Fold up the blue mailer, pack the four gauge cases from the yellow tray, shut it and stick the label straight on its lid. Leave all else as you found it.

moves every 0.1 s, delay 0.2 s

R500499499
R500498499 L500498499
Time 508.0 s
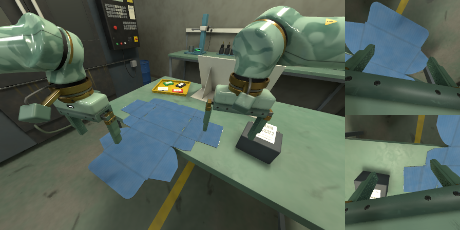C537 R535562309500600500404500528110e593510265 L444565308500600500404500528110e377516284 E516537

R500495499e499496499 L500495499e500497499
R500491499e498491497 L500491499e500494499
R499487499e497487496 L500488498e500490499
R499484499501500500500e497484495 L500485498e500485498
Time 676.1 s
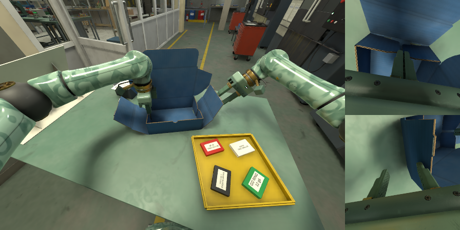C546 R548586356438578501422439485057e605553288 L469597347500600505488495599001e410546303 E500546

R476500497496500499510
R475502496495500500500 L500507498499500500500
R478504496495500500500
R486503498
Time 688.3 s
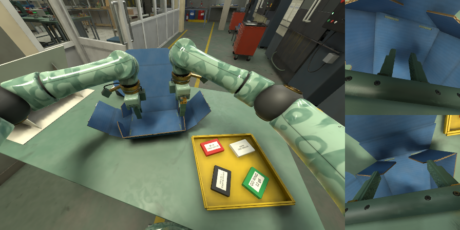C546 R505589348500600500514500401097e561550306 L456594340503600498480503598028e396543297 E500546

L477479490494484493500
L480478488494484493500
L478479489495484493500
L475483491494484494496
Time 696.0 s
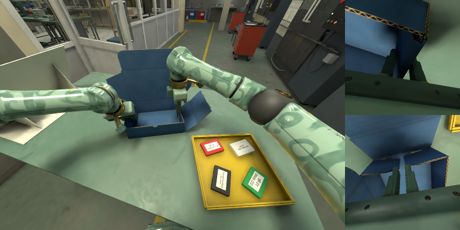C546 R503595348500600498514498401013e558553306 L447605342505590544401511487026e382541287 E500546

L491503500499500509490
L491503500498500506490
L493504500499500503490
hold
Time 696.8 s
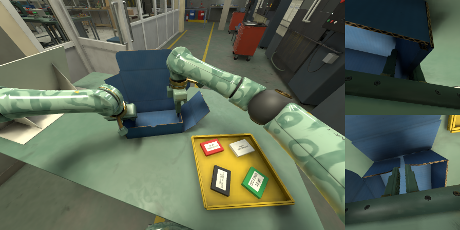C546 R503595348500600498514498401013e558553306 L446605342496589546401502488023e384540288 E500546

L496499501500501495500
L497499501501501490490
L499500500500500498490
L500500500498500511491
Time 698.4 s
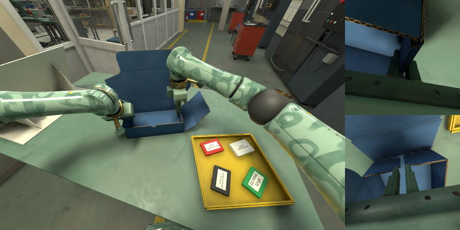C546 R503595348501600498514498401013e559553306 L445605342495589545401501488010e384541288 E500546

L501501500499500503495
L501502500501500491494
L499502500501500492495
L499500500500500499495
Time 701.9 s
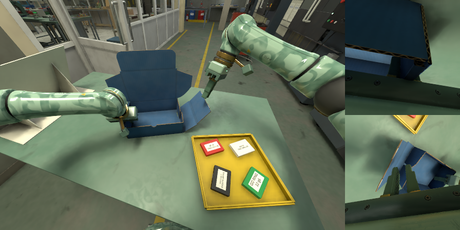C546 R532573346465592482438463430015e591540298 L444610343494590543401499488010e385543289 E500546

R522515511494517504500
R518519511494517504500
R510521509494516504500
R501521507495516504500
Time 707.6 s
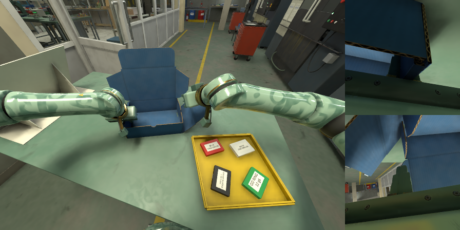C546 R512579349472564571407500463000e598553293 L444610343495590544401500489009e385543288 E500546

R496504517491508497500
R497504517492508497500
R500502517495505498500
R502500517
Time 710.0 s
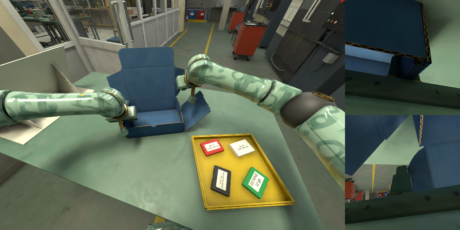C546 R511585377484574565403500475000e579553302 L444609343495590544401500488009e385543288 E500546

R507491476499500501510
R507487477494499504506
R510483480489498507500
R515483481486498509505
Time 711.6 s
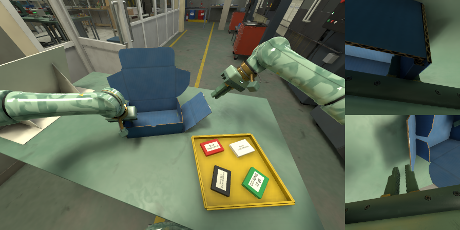C546 R543581353443582509418445483013e607553286 L444609343495590544401500489009e384543288 E500546

R487517498491499506500
R483514497491499506500
R482511497492499505500
R488506498495499503500
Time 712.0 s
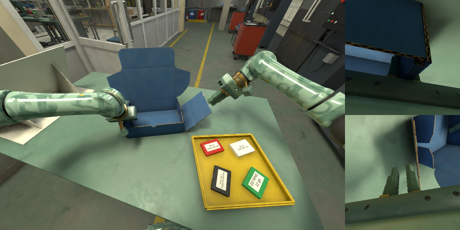C546 R538589353435576496424435489016e603557289 L444609343495590544401500489009e385543288 E500546

hold
R500500500
hold
R498499500500500500511
R491493498501500499500
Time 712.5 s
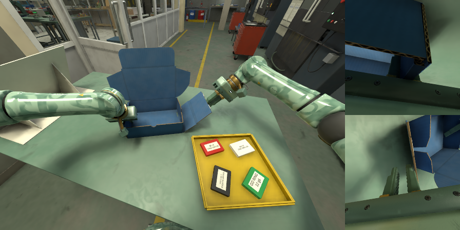C546 R535591352433574492426433491016e600558291 L444609343495590544401500489009e385543288 E500546

R483487496501501498519
R480487497500501498500
R481489498500500498512
R481492498500500498500
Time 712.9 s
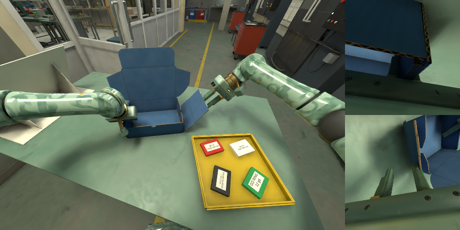C546 R530587351435576493425434492040e599556292 L444609343495590544401500489009e385543289 E500546

R480494498501500498512
R479497497501500498500
R480500497500500497512
R480503497
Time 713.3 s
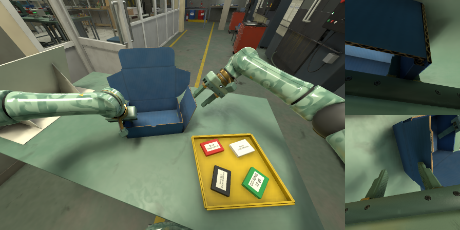C546 R521584350437578494423437491063e595554295 L444609343495590544401500489009e385543288 E500546

R481504498500500498500
R488503498
hold
R500500500
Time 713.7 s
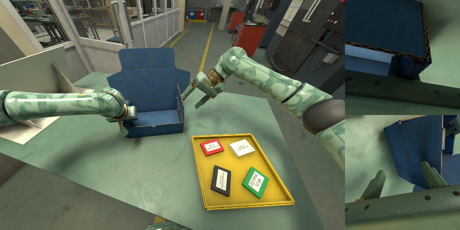C546 R514586349440580493421439492075e591554297 L444609343495590544401500489009e385543288 E500546

hold
R497501500500500501500
R484507498500500505500
R472513496500500508491
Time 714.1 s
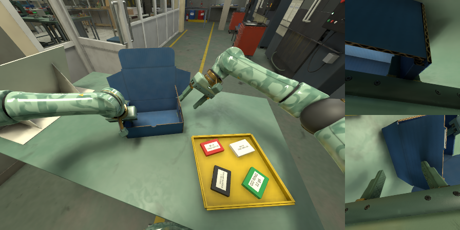C546 R513586349440579493421439492075e590555297 L444609343495590544401500489009e385543289 E500546

R473516496499500507500
R480516497500500504500
R487514499503502499500
R492514500506504493500e500497501
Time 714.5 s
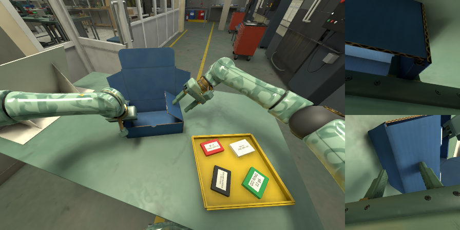C546 R502592348432573493427432492066e586561297 L444609343495590544401500489009e384543288 E500546

R496511501507505490497
R498508501507504489500
R499507501506503489500
R499507501506503490493
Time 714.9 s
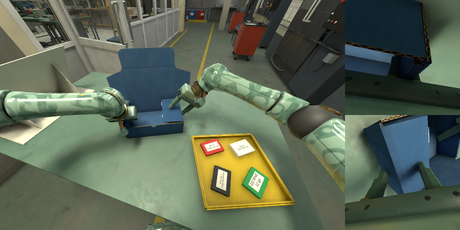C546 R500596349442581505419442491064e586559298 L444609343495590544401500489009e385543289 E500546

R499507502507503490500
R500508502507503491493
R501507502507503492495
R500508502507503492493
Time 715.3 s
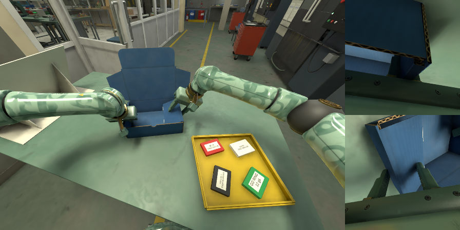C546 R500599349455588515411456490051e584556300 L444609343495590544401500488009e385543289 E500546

R501509502507502491500
R502507502508502490490
R501506502508502490500
R501506502507502490490
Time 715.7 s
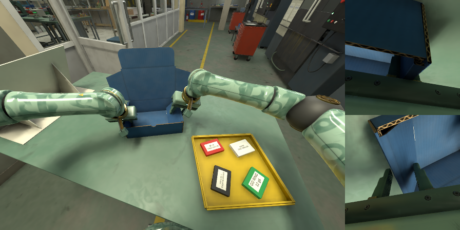C546 R501602350468591527405470489040e582554301 L444609343495590544401500488009e385543289 E500546

R502506502507501491500
R501505501508500492490
R502505502508501492490
R502505502507501492490
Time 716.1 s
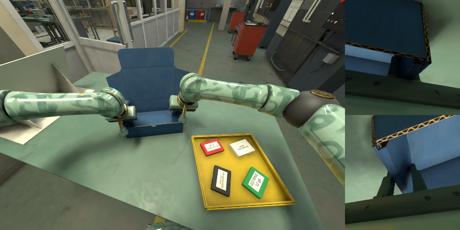C546 R502603351482590539402485489025e579551302 L444609343494590544401500488009e385543289 E500546

R505504502504500491500
R508503502501500491490
R508504502500500494490
R507504503500501497490
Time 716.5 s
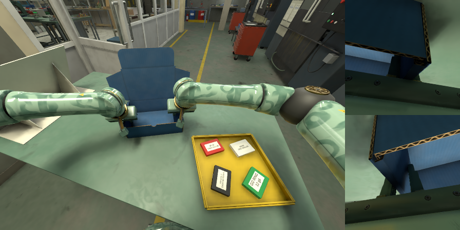C546 R503603351492589545401497489024e576549303 L445609343494590544401500488010e385543289 E500546

R506504503500501497490
hold
hold
hold
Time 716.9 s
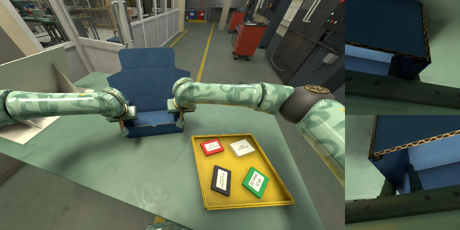C546 R503603351492589545401497488023e576549304 L445609343494590544401500488009e385543289 E500546

hold
R505502502
R505500502500501498500
R505500503499501505500
R505500503498501510500
R504500502500501501490
R502500501502500488491
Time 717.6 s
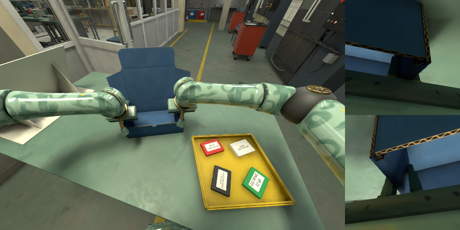C546 R504603351489589545401494489020e578550303 L445609343494590544401500488009e385543289 E500546

R501500501502500481491
R502501501502501481491
R502502501501501487491
R502503501500501494490
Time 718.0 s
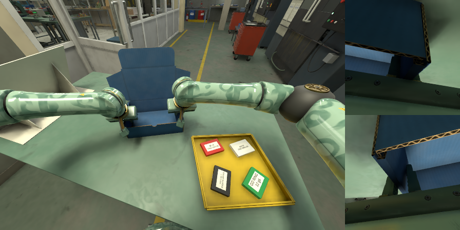C546 R504603351497589546401503488019e574548304 L445609343494590544401500488009e385543289 E500546

R501504501499501503490
R501504500497501511490
R501502500497501515492
R501501500498501514493
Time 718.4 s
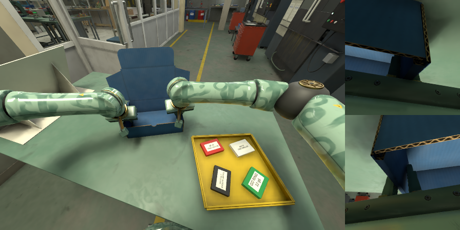C546 R504603351498589546401504488015e575549304 L444609343494590544401500488009e385543289 E500546

R500501500499501502494
R501501500501501489494
R500501500501500484494
R500501501501500484494
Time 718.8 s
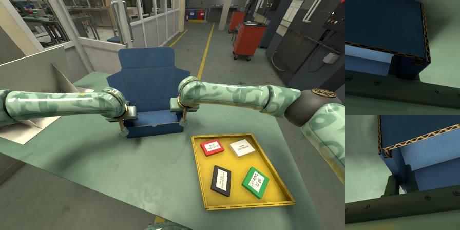C546 R505603351490589545401495489012e576549303 L445609343494590544401500488009e385543289 E500546

R499502500500501496500
R499502500498501507494
R500502500499501507494
R501501501500502502495
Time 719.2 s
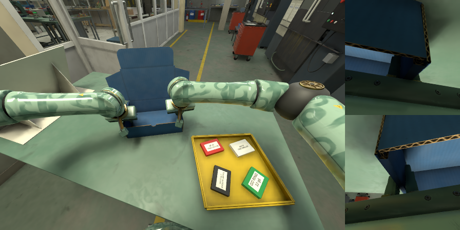C546 R505603351498589546401504488010e575549304 L444609343495590544401500488009e385543288 E500546

R500500501500501499495
R500500501500501499495
hold
hold
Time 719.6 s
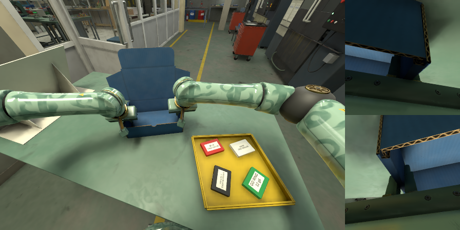C546 R505603351495589545401500488009e576549303 L444609343494590544401500488009e385543289 E500546

R500507500500501500507
R500512500
R500515500500501500507
R500513500
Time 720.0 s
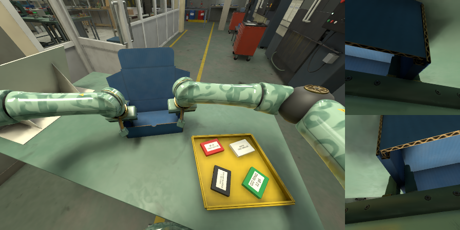C546 R505604352495589546401500488010e576550303 L444609343494590544401500488009e385543289 E500546

R500510500
R500509500
hold
hold
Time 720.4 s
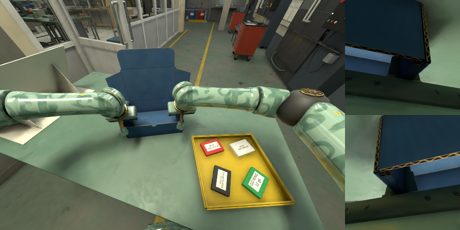C546 R505607352495589546401500489010e576552303 L444609343494590544401500488009e385543289 E500546

hold
R500507500500500497500
R500510500500500495500
R500512500500501495500
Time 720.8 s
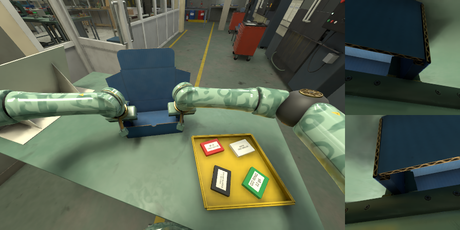C546 R505608352495589546401500489010e575552303 L444609343494590544401500488009e385543289 E500546

R500514500
R500515500501502497507
R500516500
hold
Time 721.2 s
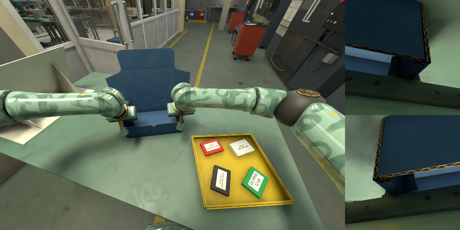C546 R505609352497589545401503488011e574552304 L444609344494590544401500488009e385543289 E500546

R499517501
hold
R499516501
R499513501
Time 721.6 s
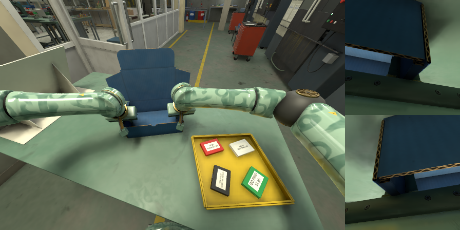C546 R505609352497590544401503488011e574552304 L444609344494590544401500488009e385543289 E500546

R499510501
R499505501502502500500
R499501501502502503500e503498499
R499500501
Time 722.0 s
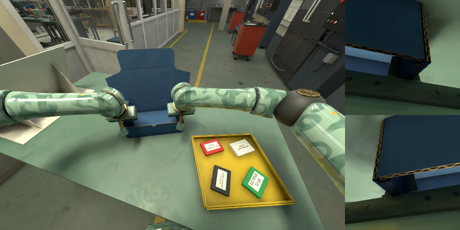C546 R505609351496590544401502488010e574552304 L444609343494590544401500488009e385543289 E500546

R500500501
hold
R500501500501500500500
L500502500
R500496500e500501498 L500498500e499502498
R500488500e500496495 L500490500e499500495
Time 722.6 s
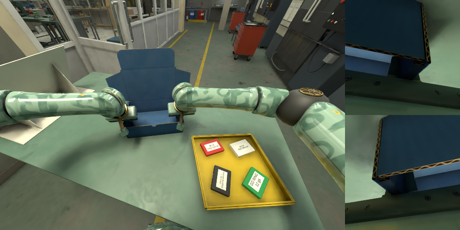C546 R505608351495589545401500489010e575551303 L444610343494590544401500488009e385543289 E500546

R500480500e499488493 L500480499e500494492
R500474498501500500500e498484492 L500474498501500500500e501489492
R500472499e498482492 L501472498e501487493
R500477500500501500507e497483493 L500477499e502487494
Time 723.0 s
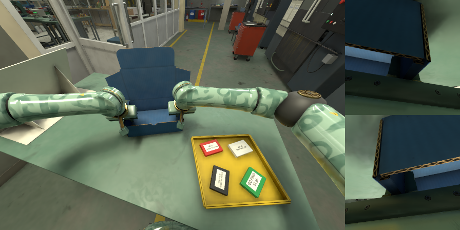C546 R505607354495589546401500489010e575552303 L444609346495589545401500488009e385546288 E500546

R500480500e497485493 L500480500e502487495
R500481500e497485493 L500481500e502487495
R500481499e497485494 L500481499e502487495
R500483499e497486494 L500482499e503488495
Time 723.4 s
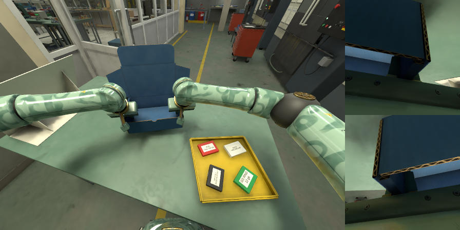C546 R505606358495589546401500489010e574554304 L444608350495589545401500488009e385549289 E500546

R500482500e496487494 L500481499e503489495
R500484500e496489493 L501484499e503491495
R501492500e496495493 L501491499e504496496
Re497501496 L500497500500500500500e502502497
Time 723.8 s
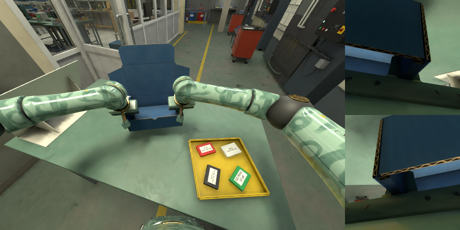C546 R505607361495589546401500489010e573558304 L444609353495589545401500488009e386553291 E500546

hold
R500500500499500500500
hold
hold
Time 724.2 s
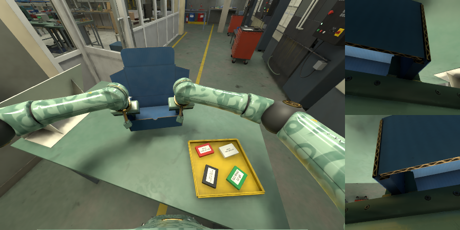C546 R505610362495589545401500489010e572561304 L444611354495589545401500488009e387557291 E500546

B500502498
B502511490
B506524477
R498500500500501499500 B509537464
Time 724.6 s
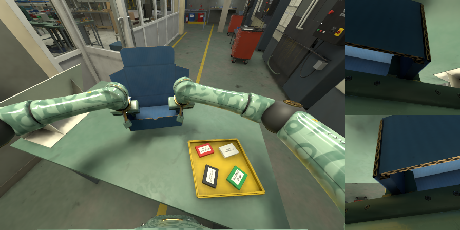C546 R505609362494589545401499488010e571561304 L444611354494589545401500488009e386557292 E500546

B512547455
B514553450
B514554449
B513551451
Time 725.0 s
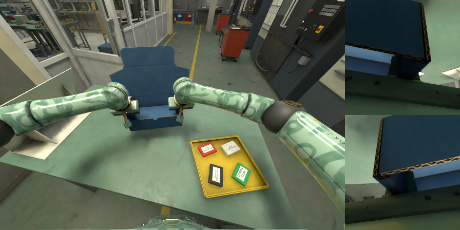C546 R505609362495589545401500489010e572561305 L444611354494589545401500488009e387557291 E500546

B511543458
B508533468
B505521480
hold
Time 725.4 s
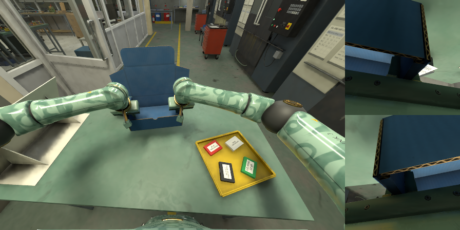C546 R505609362495589545401500489010e572561304 L445611354495589545401500488009e387557292 E500546

hold
hold
hold
hold
